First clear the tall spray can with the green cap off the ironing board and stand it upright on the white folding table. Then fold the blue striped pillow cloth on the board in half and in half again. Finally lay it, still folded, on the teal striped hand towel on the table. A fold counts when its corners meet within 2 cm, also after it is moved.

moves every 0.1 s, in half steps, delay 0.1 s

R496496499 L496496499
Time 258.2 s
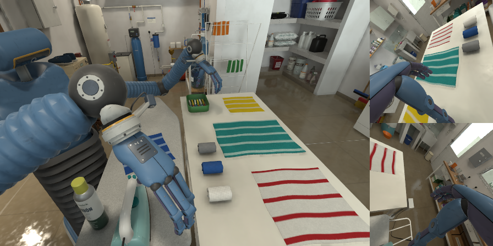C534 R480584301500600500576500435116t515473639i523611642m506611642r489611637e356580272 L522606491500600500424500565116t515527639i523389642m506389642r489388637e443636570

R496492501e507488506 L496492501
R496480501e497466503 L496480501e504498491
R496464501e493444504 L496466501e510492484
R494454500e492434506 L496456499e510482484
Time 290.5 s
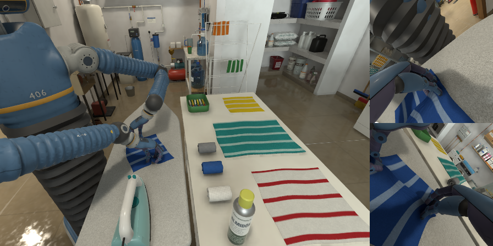C534 R446657400501600500588499548025t520534644i527568644m507580645r488563639e372553289 L428657443500600500596500529004t520466644i524447642m506447642r490453635e443603566

Ri499492499m500492500r501492499 Lm500507498
Ri499492499m500492501r501492499
Ri498492499m500492501r501492498
Ri498492499m499492501r501491498 Li498506498
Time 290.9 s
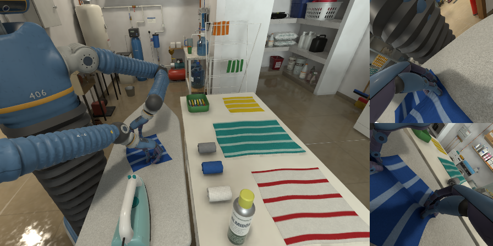C534 R446657400501600500588499548018t520534644i526560644m507574644r489554638e372552289 L427657442501600500596499529002t520466644i524448642m506451641r490453635e443603566

Ri498491498m499492500r501492498
Ri498491498m499492500
R495506497i498491497m500492500 L498504500
Ri498492497m500492500
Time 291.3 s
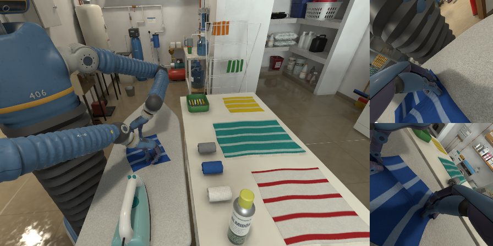C534 R446657400501600500587499548010t520534644i524553643m506565644r490548636e372552289 L427657442501600500596499529002t519466644i524448643m506451641r490453635e443603566

R496504499m500492499 L500502500
R494502499m500492499
Rm499492499 L498500500
R494500499m499492498
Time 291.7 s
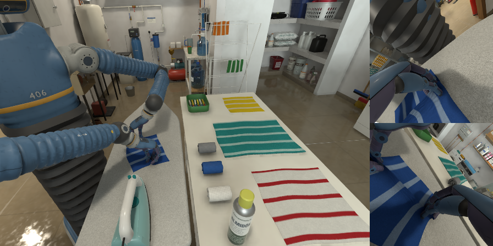C534 R446657400500600500588500548005t520534644i524553643m506556643r490547636e372552289 L427657442500600500596500529002t520466644i524448643m506451642r490453635e444603566

R496498499m499492498 L498498500
Rm500493498
hold
R496498499
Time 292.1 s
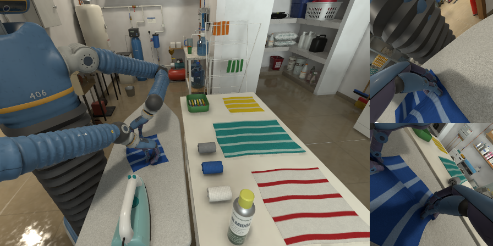C534 R446657400500600500588500548003t520533644i523552642m506550642r490546636e372551289 L428657442500600500596499529002t520467644i523448643m506451642r490453635e444603566

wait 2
R496480499 L498480501
R498460500 L500462500
R510440500 L510444500500500498500
R522434501500502500500e514440520 L522438501
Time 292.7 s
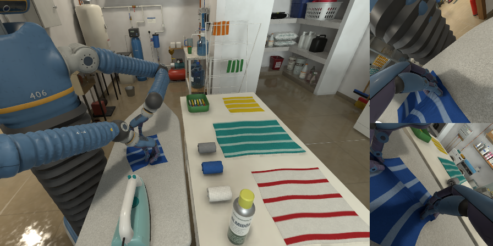C534 R446652400500600500588500548003t520532644i523551642m506549641r490546636e372546289 L428652442501600500596499529002t520467644i523448642m506451641r490453635e446599566

R541438502500508500500 L542444504500506500500
R557450502500514498500 L558456506500512500500
R564462501500516498500 L568466507500514500500
R562470501500516498500 L573470506500512498500
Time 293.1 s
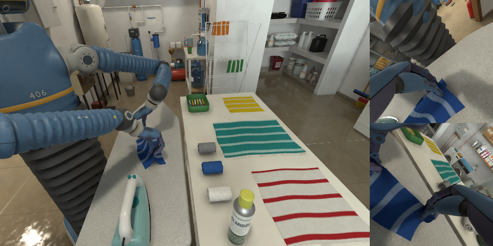C534 R454642400500600500590500544002t520532644i523551642m506549641r490546636e374539292 L437642444501600500597499525002t520467644i523448642m506451641r490453635e448595565

R555472501501514496500 L575474506500512498500
R549474500499510496500e522492526 L572474508500512498500
R547476501499510498500e524490529 L572474508500512498500
R547476501500510498500e524494529 L572474508500512498500
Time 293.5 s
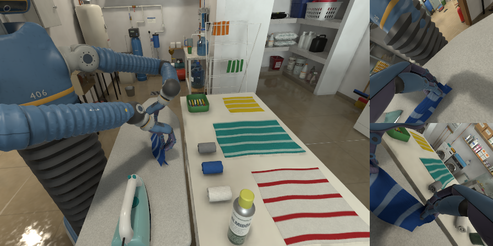C534 R469636401501600500594499534002t520532644i523551642m506549641r490546636e380537299 L455637445501600500599499515002t520467644i523449642m506451641r490453635e452594562

R549478502501512496500 L573474506502512499500
R547478501501510496500 L571474505502512499500e524486479
R541480500500510498500 L565478506500510498500e522476485
R535480500500508498500 L556478506500508498500e519476488
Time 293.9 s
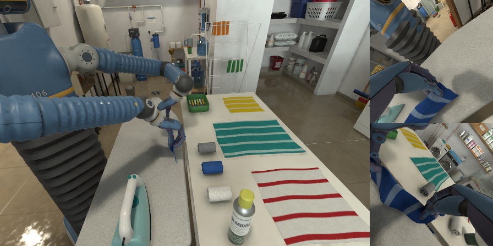C534 R478632402503600501596497527002t520532644i523551642m506549641r490546636e382536302 L469633447501600500600499507002t520467644i523449642m506451641r490453635e456594558

R526484502500506498500 L540484504500506498500e515480489
R518488500500504498500 L530486503500506498500e510490492
R508490500 L514490501e505498495
R500496500
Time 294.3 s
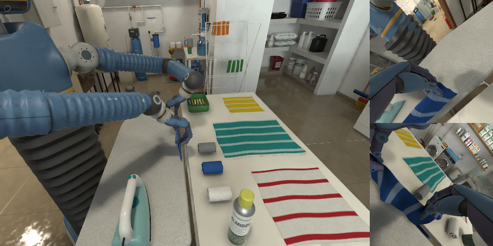C534 R485629402503600501597497523002t520532644i523551642m506549641r490546636e385535305 L479629448502600500600498502002t520467644i523449642m506451641r490453635e459589556

hold
hold
hold
R494498499500500498500 L496498501500500498500
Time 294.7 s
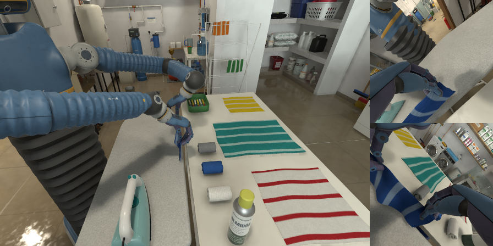C534 R485629402503600501597496522002t520532644i523551642m506549641r490546636e385536305 L479629448502600500600498501002t520467644i523449642m506451641r490453635e459589556

R482510498501500488500 L482508500500500492500
R464524495503500478500 L466522496500500484500
R449534491507500471500 L450530494499500477500
R440536491508500469500 L442534494500500475500
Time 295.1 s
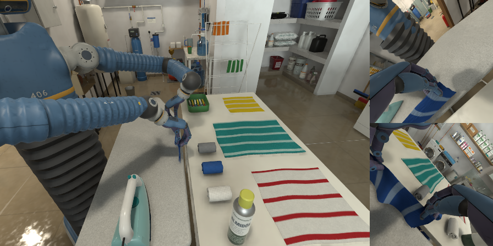C534 R481633401514599503596486522002t520532644i523551642m506548641r490546636e380546297 L476633448510599500599490501002t520467644i523449642m506451641r490453635e458587559

R436536492507500471500e451610447 L438534493499500477500
R434538494505500472500e451608457 L437536495499500481500
R435540496504500474500e448608462 L437538495500500484500
R437544497506500477500e446610470 L439540495500500485500
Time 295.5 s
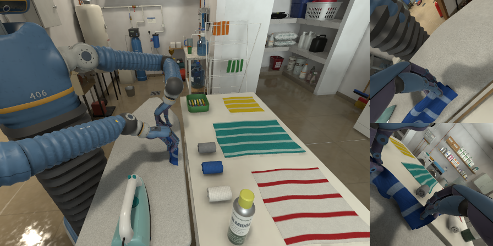C534 R469641400534594507591465521002t520532644i523551642m506548641r490546636e368568286 L464641446526597501597474501002t520467644i523449642m506451641r490453635e456586561

R440546493505500479500 L440542493500500485500
R442546494505500479500 L441542496500500485500
R446538493504500483500 L446536495499500487500
R452530494501500488500e457560489 L451528496500500492500
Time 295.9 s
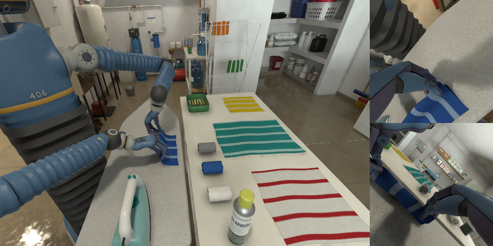C534 R460649399547588511586452519002t520532644i523551642m506548641r490546636e358585281 L454649445535594501594465501002t520468644i523449642m506452641r490453635e454590561

R462520497500500492500e470538495 L462518495500500494500
R473514500501500494500e478528497 L474512498
R484506498 L486504499
L492500500500500500500
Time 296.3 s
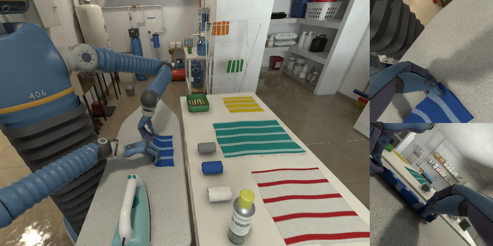C534 R452654398553584512582446518002t520532644i523551642m506548641r490546636e349595279 L446654444540592501592460501002t520468644i523449642m506452641r490453635e453595560

hold
hold
hold
R496496499t494496500i500504500m500507501r499509502
R496494499500500502500t493491500i500508500m500512501r500511501 L498496500498500500500
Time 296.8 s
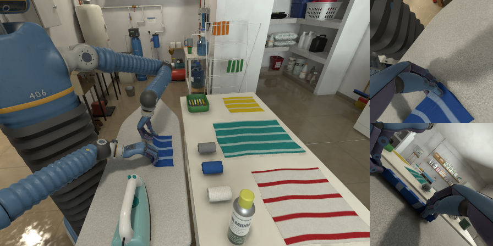C534 R451655398553584512582446518003t520532644i523551642m506549641r490547636e349595279 L446655444540592501592460501002t520468644i523449642m506452641r490453635e453595560

R496492499499500504500t493487500i499513501m500515501r500514501 L500492502489502503500
R494490499499500504500t499488500i500511500m500511500r500511500 L500488506480504507500
R494490499499500504500t501490500i500510500m500509500r500511500 L502484507475506510500
R495492497t502492500i500507500m500506500r500509500 L500484506473506510500
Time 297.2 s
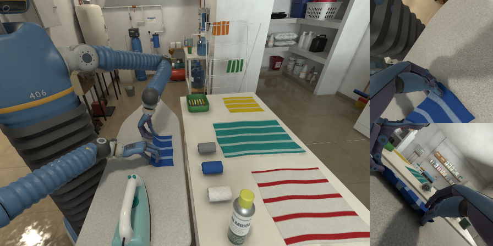C534 R451654398550586511583448519033t514518644i523566642m506566642r490565637e350593278 L446653444536593489593464504002t520468644i523449642m506452641r490453635e452581567

R497492497500500502500m500504500 L501486504473506510500
R492492498500500502500 L501486504473506510500
R475492500501502496500 L503486505472508512500
R457492500503504488500e468536494 L503486505472508512500
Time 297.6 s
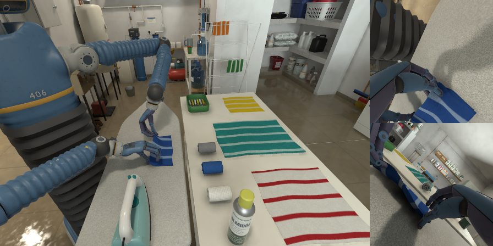C534 R450653397550586511584449519042t515513644i523570642m506570642r490571637e350591278 L446651444530591472595471506002t520468644i523449642m506452641r490453635e452559571

R446492501504504484500e458548494 L501486504473506510500
R447492505502504484500e461550499 L503488505475504508500
R459490525505504487500e481552512 L503490505484502506500
R472488545507504489500e502550525 L500494502493502502500
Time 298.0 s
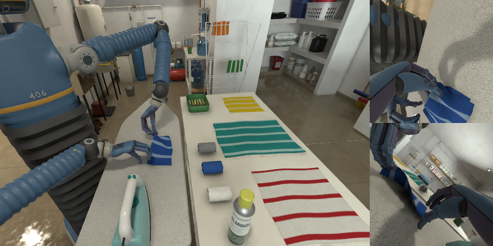C534 R439651399559579512578439514042t515513644i523570642m506570642r490571637e341602277 L447648444522586454597479507002t520468644i523449642m506452641r490453635e450534570

R480488555509504490500e515550532
R482486555508504492500
R489488553508500494500
R498486549e529524532 L496496499
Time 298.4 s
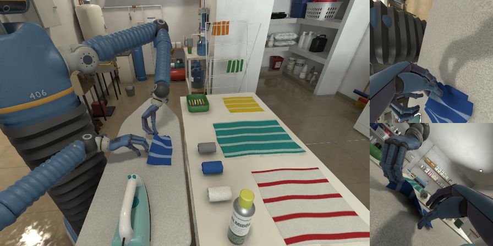C534 R436649409564576515575435509042t515513644i523570642m506570642r490571637e343610282 L447649445522586453598479507002t520467644i523449642m506451641r490453635e450534570

R502486548503498497500e539514534
R503488544503498497500
R501492529502498499500
hold
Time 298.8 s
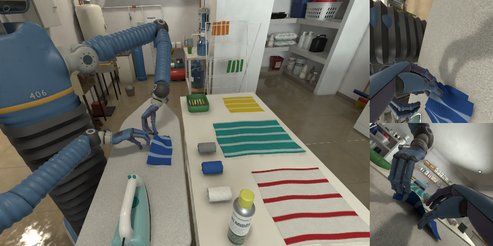C534 R437647419565574517574433509042t515513644i523570642m506570642r490571637e349615289 L447649444522586453598479507002t520467644i523449642m506451641r490453635e450534570

hold
hold
R517498506
R536500513498502500500e533498523
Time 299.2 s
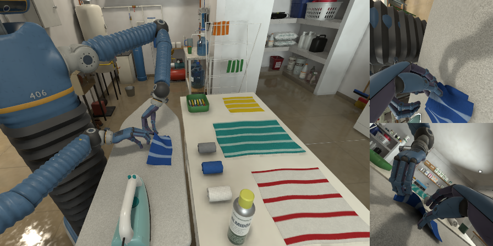C534 R438647420565574518574433509042t515513644i523570642m506570642r490571637e349615289 L447649444522586453598479507002t520467644i523449642m506451641r490453635e450534570

R544500515496504499500e540496529
R542500513e536498528
R535504509496502499500e527500523
R526506504496502499500e522502520
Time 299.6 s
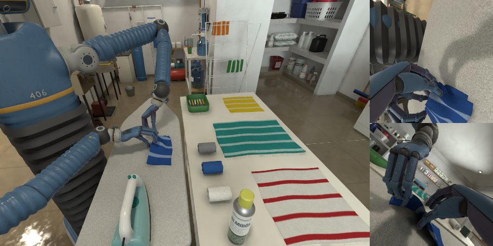C534 R447648423565574515574433509042t515513644i523570642m506570642r490571637e356614294 L447649445522586453598479507002t520467644i523449642m506451641r490453635e450534570

R514500501
hold
hold
hold
Rt502512500i502496501m500496501r500507500
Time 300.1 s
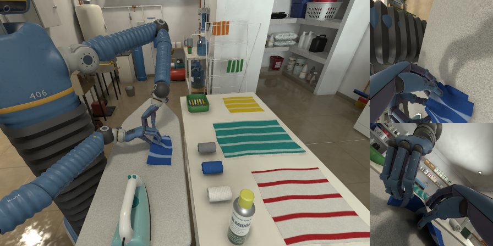C534 R450648423566574513574433509042t515513644i523570642m506570642r490571637e358614296 L447649444522586453598479507002t520467644i523449642m506451641r490453635e450534570

Rt502513500m501496501
Rt502513500i502496501m501496501r500507500
Rt502513500i501496501m500495501r500504500
Rt502511500i501495501m500495501
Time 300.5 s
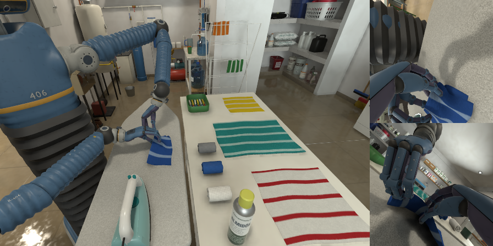C534 R450649423566574513574433509024t517527644i525566643m507566643r490579637e358615296 L447649445522586453598479507002t520467644i523449642m506452641r490453635e450534570

Rt501507499i500494500m500494500
Ri499493499m500493499
Ri498493498m499493498
Ri498493498m499493498
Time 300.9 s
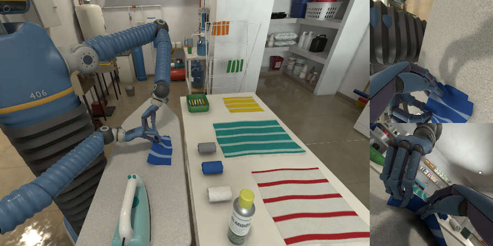C534 R450648423566574513574433509008t518536644i525559644m507559644r490580637e358615296 L447649444522586453598479507002t520467644i523449642m506451641r490453635e450534570

Ri499493498m500493498
Ri499494499m500493498
Ri499494498m500494498
Ri498494498
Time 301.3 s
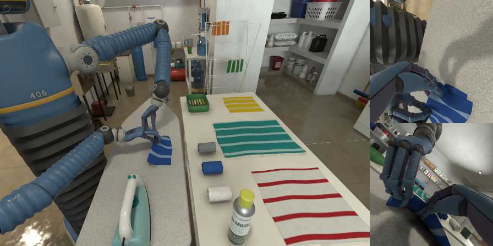C534 R450648423566574513574433509002t518534644i524552642m506550642r490580637e358615296 L447649444522586453598479507002t520467644i523449642m506451641r490453635e450534570

Lt495501500i500499500m500496501r500494502
L494496500t494506500i500495500m500492501r500491502
L491496502t493510501i500491500m500487501r500489502
L491496502t498512500i500489500m500489500r500489501
L491496502t501511500i500490500m500491500r500489500
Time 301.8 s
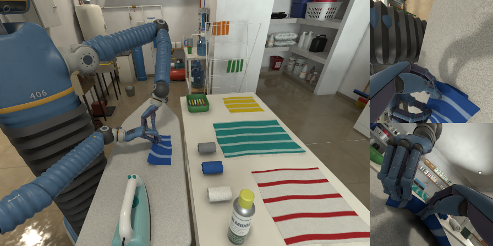C534 R450649423566574513574433509002t518533644i523551642m506550642r490580637e358615296 L447649445522586453598479507014t514473644i523444642m506443642r490444637e450533570

L491496502t502510500i500490500m500492500r500489500
L491494504t501510500i500490500m500490500r500489500
L485486525504496501500t500511499i500490500m500490500r500490500
R496494499 L479476552509492504500t500511499i500490500m500489500r500490500
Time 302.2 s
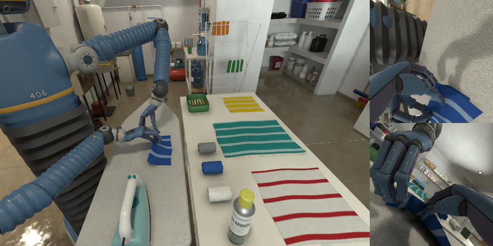C534 R450649423566574513574433509002t518533644i523551642m506550642r490580637e358615296 L445648446522586453598479507045t515488644i523429642m506429642r490428638e449528570

R497482497499502498500 L475470566511490505500m500493500
R499470496497504495500 L475470566511490507500
R501462494497504495500e514486503 L496462559510484509500e454418503
R503462495497504495500e516482502 L520450550507474512500e446430509
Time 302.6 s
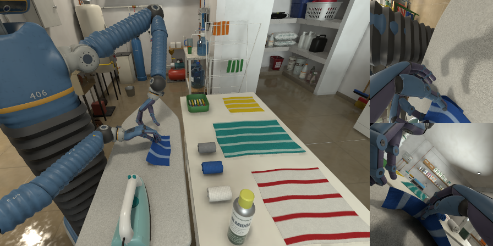C534 R450646422567573512573432509002t518533644i523551642m506550642r490580637e359614296 L441644458521589460598482512062t515497644i523421642m506420642r490420638e443511569

R503460495497504495500e514482501 L534444544507470514500e442442517
R501462496497502495500e512486501 L533446539507470514500e446454518
R499474498e508492502 L520464526504480509500
R497488497499502498500e505498503 L506482510501492502500
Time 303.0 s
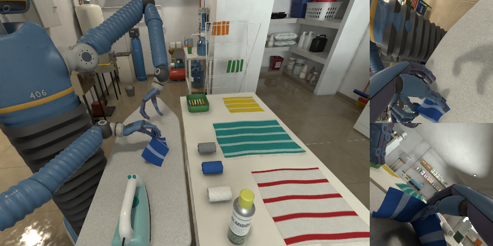C534 R452637421570571509571430509002t518533644i523551642m506550642r490580637e361610295 L448632469520593470594491533062t515497644i523420642m506420642r490420638e429496572

hold
R498498500
hold
hold
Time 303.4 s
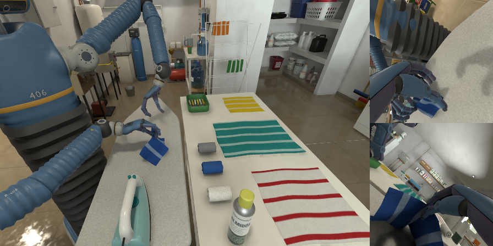C534 R452637421570571508570429508002t518533644i523551642m506550642r490580637e361610296 L448632470520594471594491534062t515497644i523420642m506420642r490420638e429496572

hold
hold
Lt500503500i499495501m500506498r500501499
Lt500512500i497485502m499524486r499516494
Lt500520498i494476500m499539464r500541472
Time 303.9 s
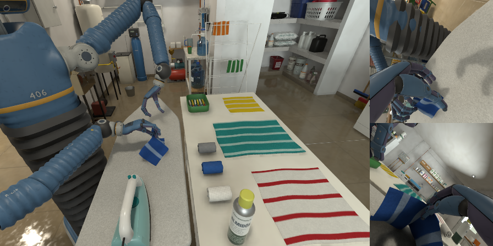C534 R452637421570571508570429508002t518533644i523551642m506550642r490580637e361610296 L448632470520594471594491534063t515499644i523417643m506424641r490421637e429496572

Lt501519498i493476499m500536450r501544453
Lt500518495m501519462r502529449
Lt500512496r502509467
Lm501502491
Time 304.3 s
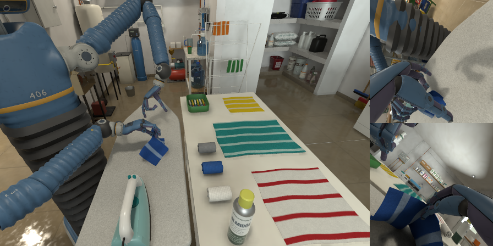C534 R452637421570571508570429508002t518533644i523551642m506550642r490580637e361610296 L448632470520594471594491534077t515520641i516391643m506465591r490469589e429496572

Lm501500493r500499493
R498492500500498500500 L499496498500498502500t500498501i500501500r500499495
R500478500501496496500 L508488492503488511500i500502500m500499498
R502460499503492495500e503478488 L519478488505478520500t500493502i500507501m500500498r500499497
